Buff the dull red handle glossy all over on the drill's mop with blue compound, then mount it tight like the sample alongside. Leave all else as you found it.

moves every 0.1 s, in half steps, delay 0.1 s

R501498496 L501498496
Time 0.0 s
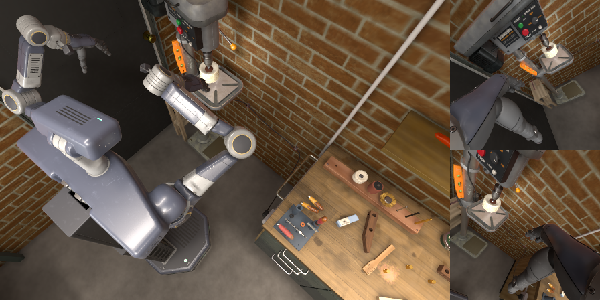C565 R466696399500600500561500579096t515488623i521606624m504606625r487607622l472604602e510678341 L372689437500600500439500421096t515512623i521394624m504394625r487393622l472396602e309695396

Le506506512
Le515520530
Le520526538
hold
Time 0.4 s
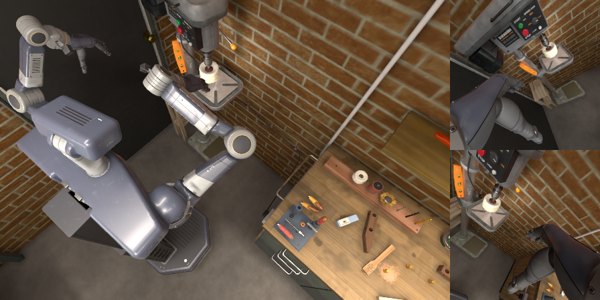C565 R466696399500600500561500579096t515488623i521606624m504606625r487607622l472604602e510678341 L372689437500600500439500421096t515512623i521394624m504394625r487393622l472396602e310697399

hold
hold
hold
hold
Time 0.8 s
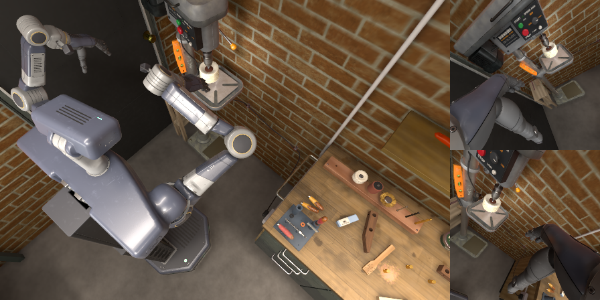C565 R466696399500600500561500579096t515488623i521606624m504606625r487607622l472604602e511678341 L372689437500600500439500421096t515512623i521394624m504394625r487393622l472396602e311699401

hold
B499498497
B496490490
R502500494 B491480479
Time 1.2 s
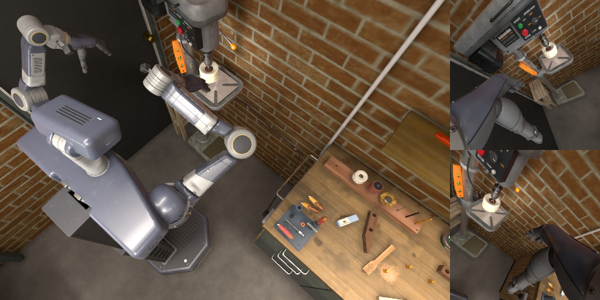C565 R467696398500600500562500579096t515488623i521606624m504606625r487607622l472604602e511678340 L373689438500600500438500421096t515512623i521394624m504394625r487393622l472396602e312699401

B485469468
B480461458
B477453451
B474448444
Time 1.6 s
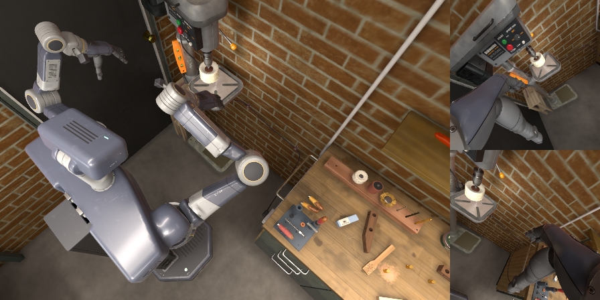C565 R483697376500600500570500572096t515488623i521606624m504606625r487607622l472604602e519678318 L394689425500600500430500428096t515512623i521394624m504394625r487393622l472396602e326698397

B471444440
B470442438
B470442438
B471444439
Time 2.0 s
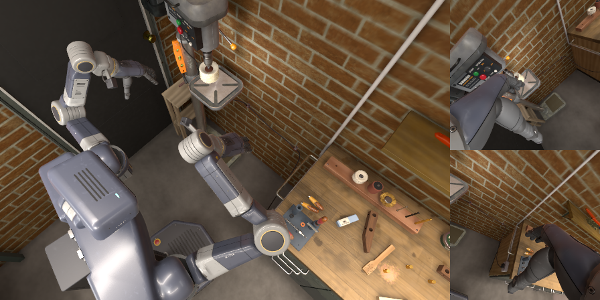C565 R504697335500600500582500558096t515488623i521606624m504606625r487607622l472604602e529678273 L425689399500600500418500442096t515512623i521394624m504394625r487393622l472396602e353699385

B473448443
B476453449
B480460457
B485468466
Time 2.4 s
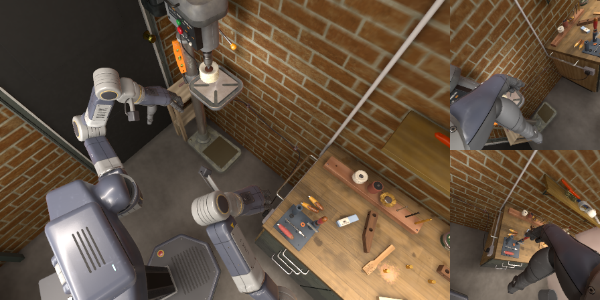C565 R516696294500600500590500543096t515488623i521606624m504606625r487607622l472604602e530678228 L449689370500600500410500457096t515512623i521394624m504394625r487393622l472396602e376699368

B490478476
B495488487
hold
hold
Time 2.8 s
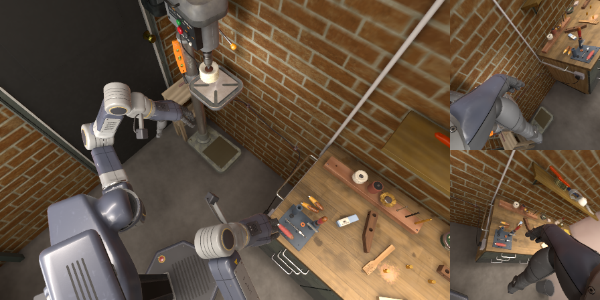C565 R519696279500600500593500538096t515488623i521606624m504606625r487607622l472604602e528678208 L457689359500600500407500462096t515512623i521394624m504394625r487393622l472396602e386699360

hold
hold
hold
hold
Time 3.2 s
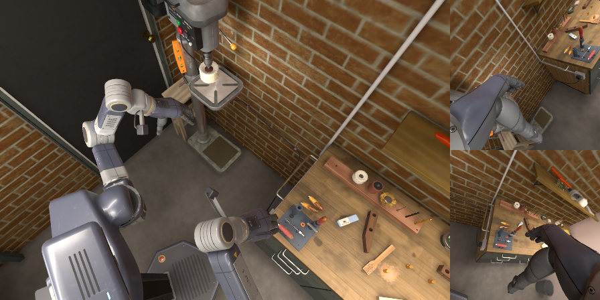C565 R519697282500600499593500538096t515488623i521606624m504606625r487607622l472604602e528678209 L457689362500600499407500462096t515512623i521394624m504394625r487393622l472396602e386699360

hold
hold
hold
hold
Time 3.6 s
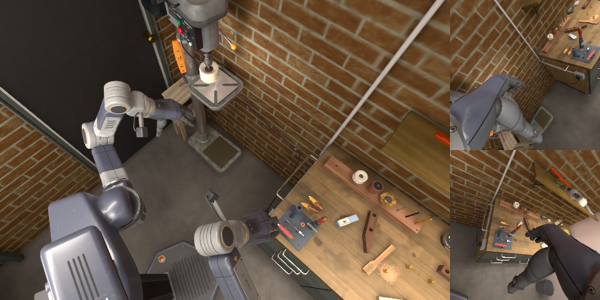C565 R519696280500600500593500538096t515488623i521606624m504606625r487607622l472604602e528678208 L457689361500600500407500462096t515512623i521394624m504394625r487393622l472396602e386699360

R498502496 L498500496
R497508493e501510498 L497506493e502508501
R500518493e500522500 L497518493e502520501
R499528494e499532502 L499530494e502532501
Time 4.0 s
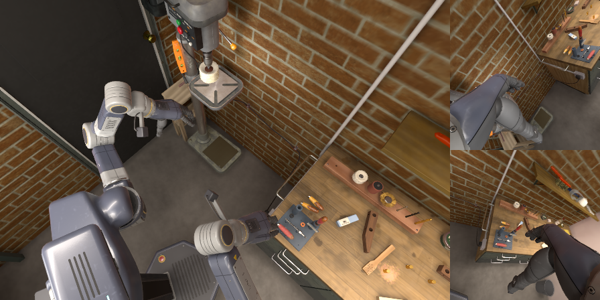C565 R519698280500600500593500538096t515488623i521606624m504606625r487607622l472604602e528679208 L457691361500600500407500462096t515512623i521394624m504394625r487393622l472396602e386699360

R500538497e500540500 L500538497e502538501
R498548499e502544501 L498546499e500546500
R498550499e503546500 L498548499e500548500
R498542496e500542500 L498542496e500544500
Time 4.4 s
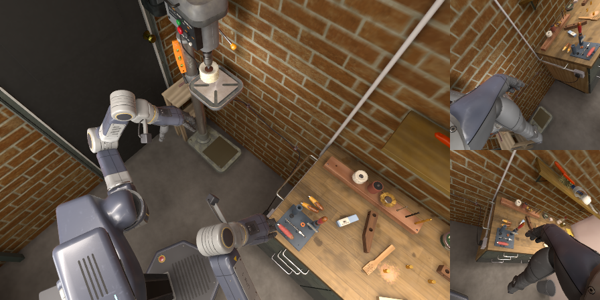C565 R519708281500600500593500538096t515488623i521606624m504606625r487607622l472604602e529687208 L457700361500600500407500462096t515512623i521394624m504394625r487393622l472396602e386708360

R499540494e500544500 L499540494e502542501
R499540494e500544500 L498540496e502542501
R498542496e500544500 L498542496e502544501
R497542498e499544502 L498542496e502544501
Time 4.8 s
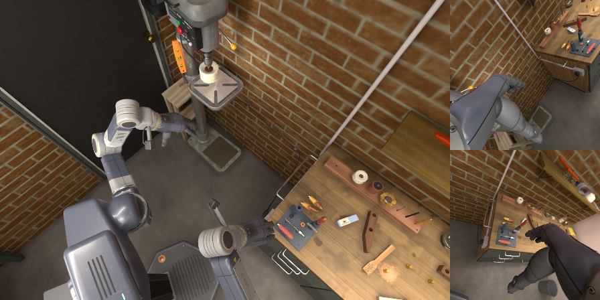C565 R519717280500600500593500538096t515488623i521606624m504606625r487607622l472604602e529697208 L457710361500600500407500462096t515512623i521394624m504394625r487393622l472396602e386718360

R497542498e499544502 L500542497e502542501
R500546497e500546500 L500544497e502546501
R500546497e500546500 L498544496e502546501
R498542496e500546500 L498542496e502544501
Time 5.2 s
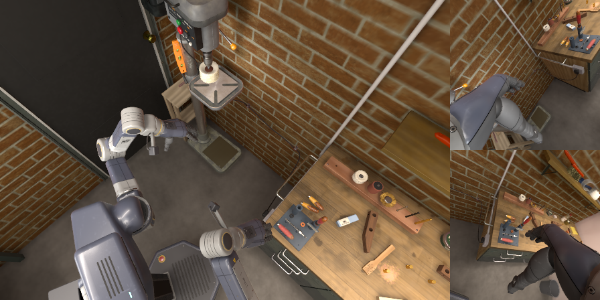C565 R519727281500600500593500538096t515488623i521606624m504606625r487607622l472604602e529707208 L457720361500600500407500462096t515512623i521394624m504394625r487393622l472396602e386728360

R498542496e502546501 L498542496e500544500
R498540496e500542500 L498538496e502540501
R498542496e500542500 L500542497e502542501
R500540497e500542500 L500540497e502542501
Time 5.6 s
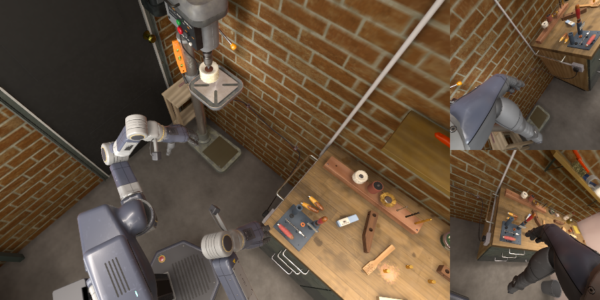C565 R519736280500600500593500538096t515488623i521606624m504606625r487607622l472604602e529716208 L457729361500600500407500462096t515512623i521394624m504394625r487393622l472396602e386737360

R500540497e500542500 L498538496e502540501
R500540497e500542500 L498538496e502540501
R498538496e500542500 L500538497e502540501
R498532496e499538502 L500534497e502536501
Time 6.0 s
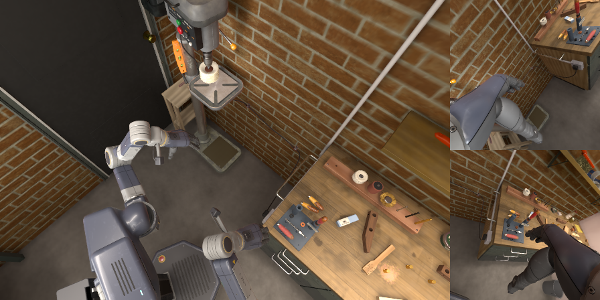C565 R519746281500600500593500538096t515488623i521606624m504606625r487607622l472604602e529726208 L457738361500600500407500462096t515512623i521394624m504394625r487393622l472396602e386746360

R498522496e496530502 L498524496e503526500
R500512497 L498512496
hold
hold
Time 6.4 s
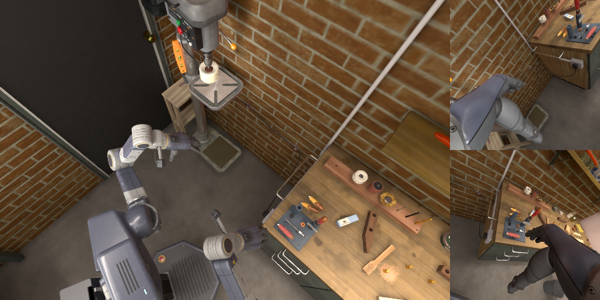C565 R519750280500600500593500538096t515488623i521606624m504606625r487607622l472604602e528732208 L457742361500600500407500462096t515512623i521394624m504394625r487393622l472396602e386752360

R498502496
hold
hold
R505500486501498498500t500507501i500493501m500492500r500493500l500495503 L510504490t500493501i500507501m500508500r500508500l500505503e495492497
R513500475503494495500t500512501i500488501m500488500r500488500l500491505e506502460 L527512480501496498500t500489501i500512501m500512500r500512500l500509505e489482492
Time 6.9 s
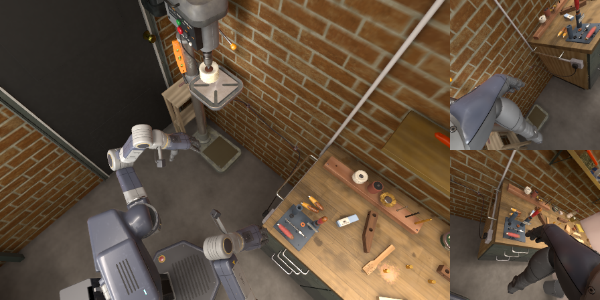C565 R519750280500600500592500538096t515488623i521605624m504606625r487606622l472604602e528732208 L457743361500600500407500462096t515512623i521395624m504394625r487393622l472396602e386752360

R527500455506488492500t500512501i500487501m500488500r500488500l500491504e508510433 L549522466501492498500t500488501i500513501m500512500r500512500l500509504e502480501
R537500440508484489500t500512500i500489500m500488500r500488500l501490504e511524415 L568530452502492497500t500488500i500511500m500512500r500512500l501510504
R544500431509482487500t500512500i500489500m500488500r500488500l501492503 L580536446502492497500t500488500i500511500m500512500r500512500l501508503
R545500429510482485500t500512500i500489500m500488500r500488500l500490502e502546396 L582538445502490497500t500488500i500511500m500512500r500512500l500514502
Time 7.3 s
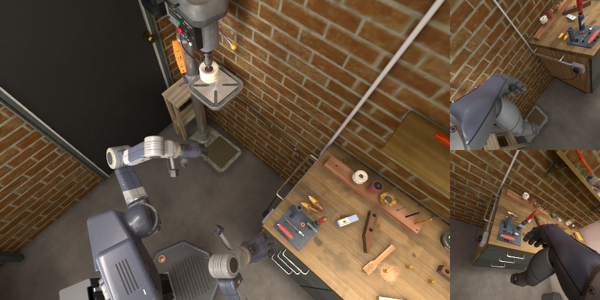C565 R526750271507600505588492547070t515504624i521589626m504590625r488590622l472592608e530734195 L469748353501600501409501458070t515496624i521411626m504410625r488410622l472408608e387748360

R545500429510482485500t500511500i500489500m500489500r500489500l500491501e491548394 L582538445503488495500t500488500i500511500m500512500r500512500l500514501e574484523
R545500429509482487500t500510500i500496500m500498500r500495500l500494500e486560402 L581538444503490495500t500489500i500510500m500510500r500510500e601504530
R545502429509480487500t500501500i500498500m500497500r500498500l500500499e482572411 L582538445503490495500t500491499i500505499m500502499r500505500e627524528
R545502429509480487500t500503499i500496499m500497499r500498500l500497500 L584540447502490497500t500501500i500503500m500503500r500503500e631520516
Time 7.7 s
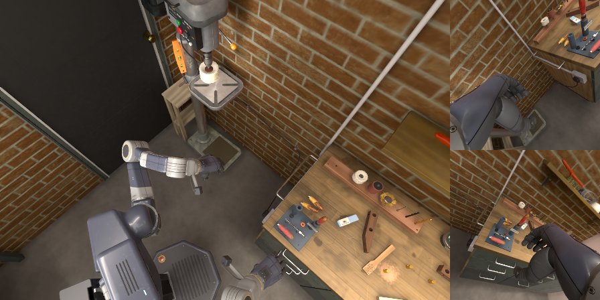C565 R537750256516598514579479557046t515517624i521578626m504580625r488579622l473582610e529745173 L488757342503600503413505451042t515482624i521425626m504425625r488424622l473423610e403745365

R545502429510482485500t501517497i500487498m500492499l500497500 L585540445501490496500t500497500i500504500m500502500l500501500e629518500
R544500431510482485500t500504500i500497500m500499500 L582538445501490496500t501483496i500511498m500507499e615508490
R537500440508484489500t500496501i500504501 L581538444503490495500t500495500i500503500m500501500
R529500452504488491500 L580538446503490495500t500504501i500496501
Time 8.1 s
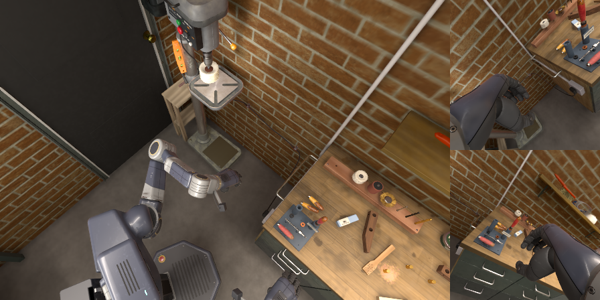C565 R547750242523594524568467565033t515525624i521571625m504575625r488577622l473579609e523763157 L507766331505600504417507444026t516471623i521433624m504429625r488426622l472424610e430749367

R516500470503492492500i500503500 L581538447502490497500e586474468
R506500487 L583538448502488497500e586476460
R500500497500498500500 L583538448503488495500e588488454
L581538447502490494500e586502451
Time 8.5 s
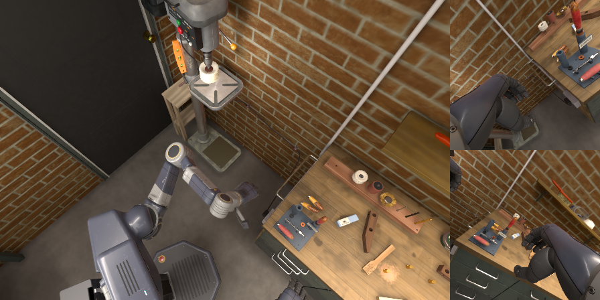C565 R551750236525593528563463568043t515518625i521576625m504577625r488577622l473579609e519771153 L526774320507599507423510438037t515479625i521427626m504427625r488426622l472424610e450744360

L581540447501490496500e582510445
R497500500 L580542449501490496500e579516440
L579544450502494497500e570518439
L576548451502496497500
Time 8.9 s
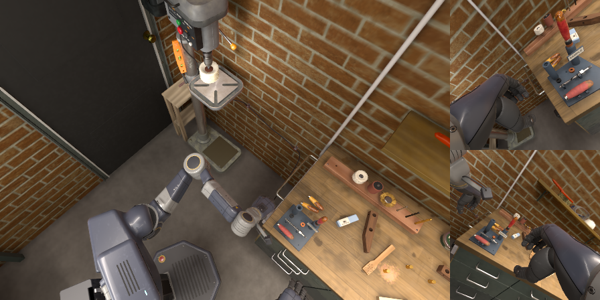C565 R551750236525593527563463568043t515518625i521576625m504577625r488577622l473579609e519771153 L544783309509599509428513432038t515480625i521427626m504427625r488426622l472424610e469746348

R497498500 L574554454
L573558456
L568558459498500499500
L561554462
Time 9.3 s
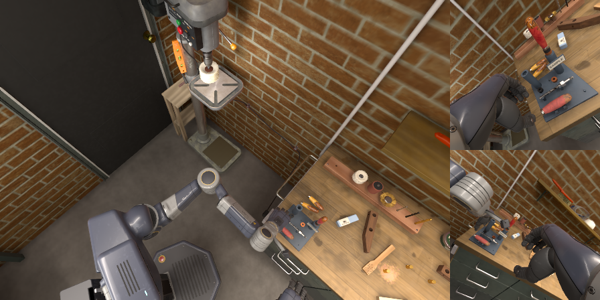C565 R551750236525593527563463568043t515518625i521576625m504577625r488577622l473579609e519771153 L561795298510599510429514431038t515480625i521427626m504427625r488426622l472424610e482752335

L544540472
L525524486
L510510497
hold
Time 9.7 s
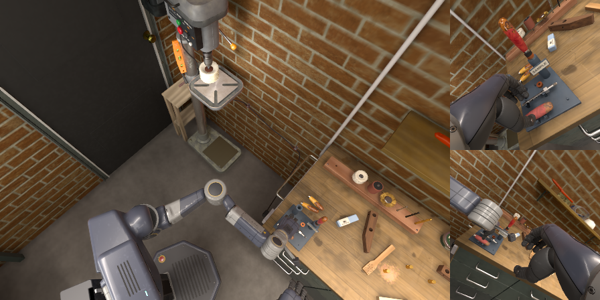C565 R551750236525593527563463568043t515518625i521576625m504577625r488577622l473579609e519771153 L570803293510599510429514431038t515480625i521427626m504427625r488426622l472424610e488757325

hold
hold
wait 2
R494498501
L496496502
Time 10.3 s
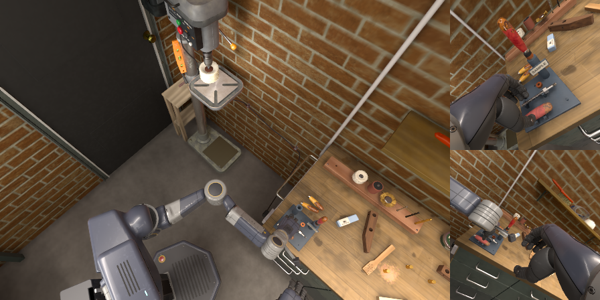C565 R551750236525593527563463568043t515518625i521576625m504577625r488577622l473579609e519771153 L570803293510599510429514431038t515480625i521427626m504427625r488426622l472424610e488758324

hold
R496498502
hold
hold
L494508501
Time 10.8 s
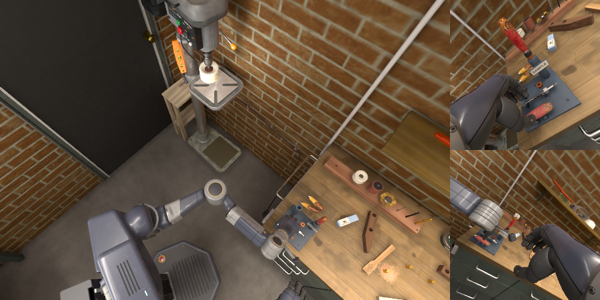C565 R551750236525593527563463568043t515518625i521576625m504577625r488577622l473579609e519771153 L570803293510599510429514431038t515480625i521427626m504427625r488426622l472424610e488757324

L494520501
L495534504
L495540504t500495499i500506499m500504500r500504500l500503500
L495538504t500494500i500507499m500505500r500505500
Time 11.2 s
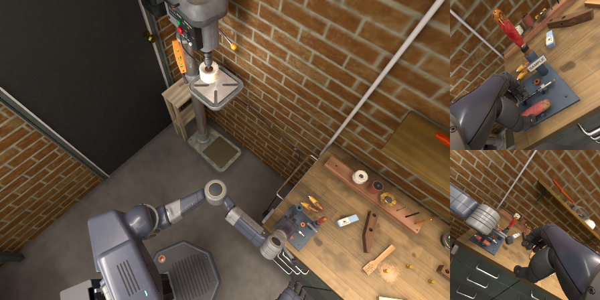C565 R551750236525593527563463568043t515518625i521576625m504577625r488577622l473579609e520771153 L569809294510599510429514431038t515479625i521427626m504427625r488426622l472424610e488760325

L496530502i500506500m500505500r500505500l500504500
L496520502t500496500i500504500m500505500r500505500l500504500
L497512500t500496500i500504500m500505500r500505500l500504500
Lt500496500i500505500m500505500r500505500l500505500
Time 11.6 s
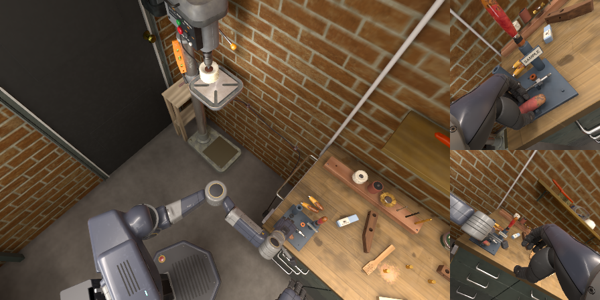C565 R551750236525593527563463568043t515518625i521576625m504577625r488577622l473579609e520771153 L569815294510599510429514431024t515473624i521435625m504434625r488433622l472429610e487764325

L497500500t500499500i500503500m500505500r500505500l500505500
Lt500494498i500503499m500502499r500505500l500507500
Lt502481494i500509497m500505498
Lt503469488i499515494m500508496r500504498
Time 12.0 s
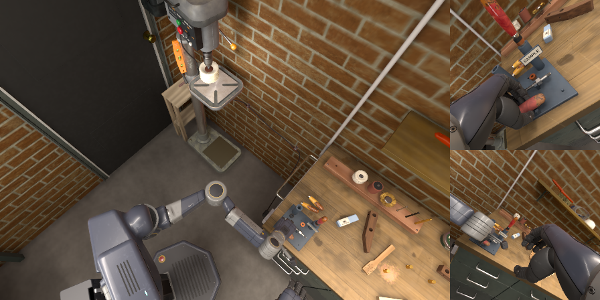C565 R551750236525593527563463568043t515518625i521576625m504577625r488577622l473579609e520771153 L569815294510599510429514431021t515472624i521436625m504435626r487438622l472436610e487764325

Lt503468487i499517494m500509496r500505498
Li499520493m500511495l500502500
hold
Lr501505498
Lt502470487
hold
